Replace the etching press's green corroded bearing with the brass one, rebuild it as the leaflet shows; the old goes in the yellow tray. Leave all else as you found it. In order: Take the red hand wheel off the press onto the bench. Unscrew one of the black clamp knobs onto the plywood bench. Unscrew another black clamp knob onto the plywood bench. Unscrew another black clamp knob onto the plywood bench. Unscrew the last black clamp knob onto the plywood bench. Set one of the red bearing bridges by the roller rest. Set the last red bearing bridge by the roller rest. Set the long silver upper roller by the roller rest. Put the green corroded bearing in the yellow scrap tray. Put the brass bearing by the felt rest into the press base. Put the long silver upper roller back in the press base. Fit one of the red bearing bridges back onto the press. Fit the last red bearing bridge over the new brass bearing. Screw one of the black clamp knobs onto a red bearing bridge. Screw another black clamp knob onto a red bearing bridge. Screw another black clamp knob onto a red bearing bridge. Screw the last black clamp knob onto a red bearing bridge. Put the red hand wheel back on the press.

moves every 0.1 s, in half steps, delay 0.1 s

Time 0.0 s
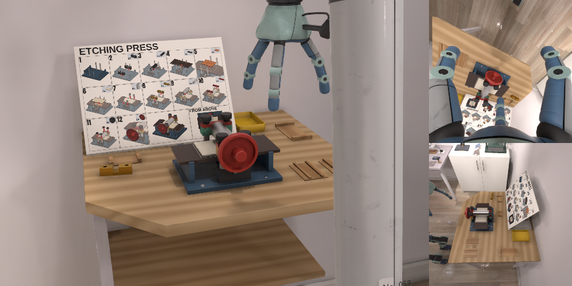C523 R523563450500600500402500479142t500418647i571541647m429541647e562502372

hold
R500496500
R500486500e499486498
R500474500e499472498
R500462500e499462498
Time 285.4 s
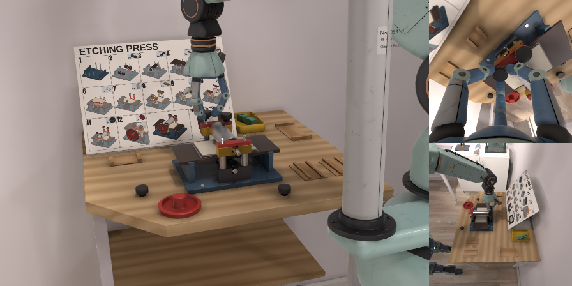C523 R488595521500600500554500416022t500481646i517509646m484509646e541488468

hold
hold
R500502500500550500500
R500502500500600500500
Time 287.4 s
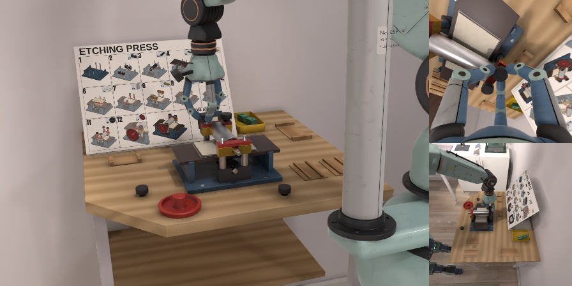C523 R488596521500600500491500600022t500481645i517509645m485510646e541489468

R500500500500616500500
R500500500500618500500t500508497i487495495m511491494
R500500500500620500500
R500500500500618500500
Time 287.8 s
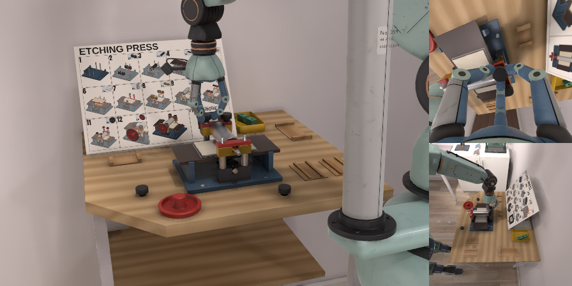C523 R488596521500600500580500560022t500480646i517509646m484509646e541489468

R500500500500618500500
R499500498500618500500t500507497i491496496m509494495
R499500498500618500500t500502499i497499499m503498499
R500500500500608500500t500499500i501500500m499501500
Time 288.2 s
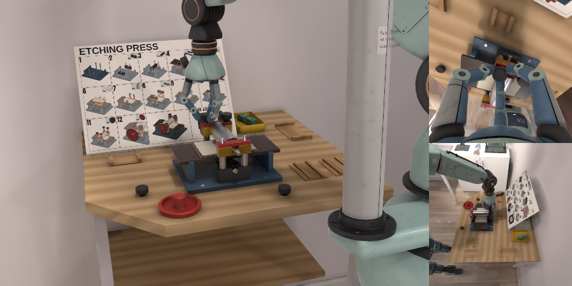C523 R488596521499600500599501486022t500480646i517510646m484509646e541488468

R500500500499568498500t500497500i503502500m497501500
R498502501499524498500t500495500i504503500m496502500
R498502501
Rt500498500i502501500m498501500
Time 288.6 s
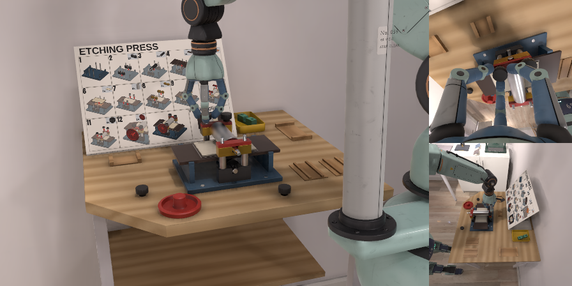C523 R488596521500600500584500447032t500475646i521512646m480511646e541489468

R502498499500490500500t500499500i502501500m497502500
R502496499500450500500
R500494500501406502500t500499500
R500494500501386502500t500499501i501501501
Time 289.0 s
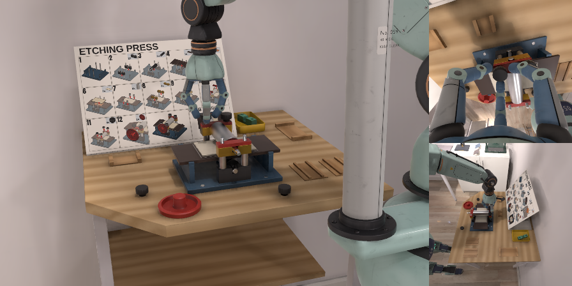C523 R488596521500600500598500481036t500474646i522513646m477513646e541488468

R500498500500382500500t500499501
R500500500500382500500
R500502500500382500500
R500500500500382500500
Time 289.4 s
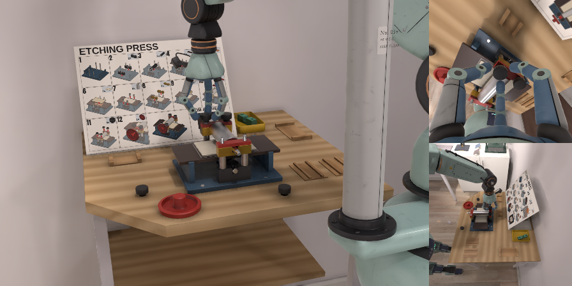C523 R488595520500600500582500557037t500473647i523514647m477513646e542488468

R500500500500384500500
R500500500500382500500
R500500500500382500500
R500500500500384500500
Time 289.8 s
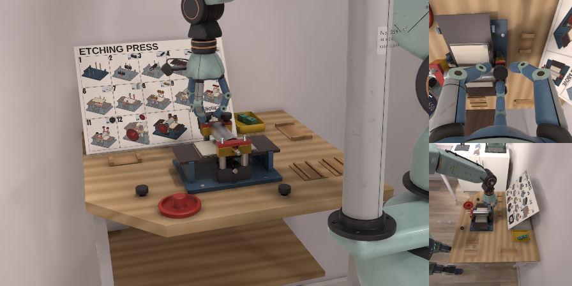C523 R488595520500600501507499600037t500473647i523514647m477513646e542488467

R500500500500384500500
R500500500500382500500
R500500500500382500500
R500500500499382498500
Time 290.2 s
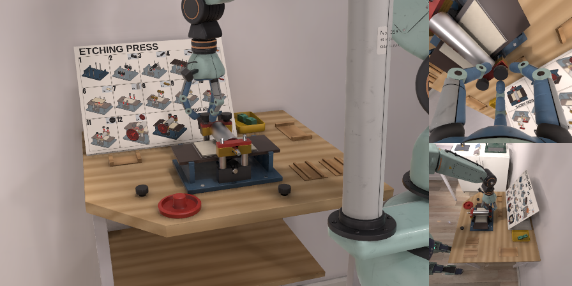C523 R488595520499600501419499559037t500473647i523514647m477513646e542488467

R500500500499382498500
R498500501500382500500
R500500500500382500500
R500500500500384500500
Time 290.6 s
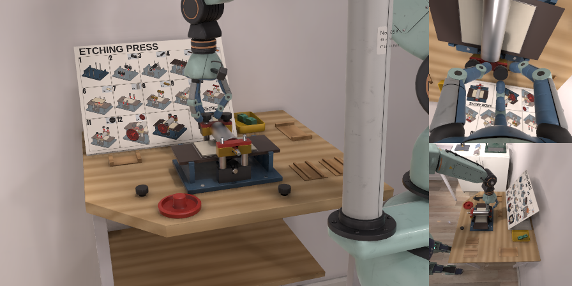C523 R488595521500600500404500473037t500473647i523514647m477513646e541488468

R500500500500382500500
R500500500500382500500
R500500500500382500500
R500502500500382500500
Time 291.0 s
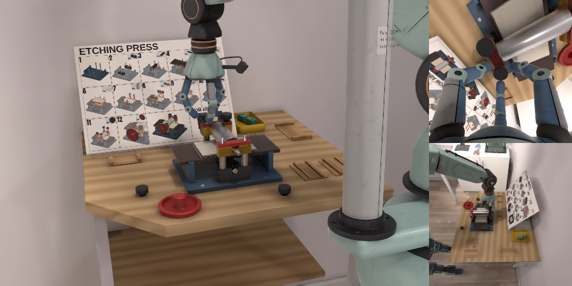C523 R488595521500600500451500413037t500473647i523514647m477513646e542488468

R500504500500382500500t500505500i495497500m504498501
R500506500500384500500
R500504500500392500500t500506500i495497500m504498500
R500502500500432500500t500502499i498498499
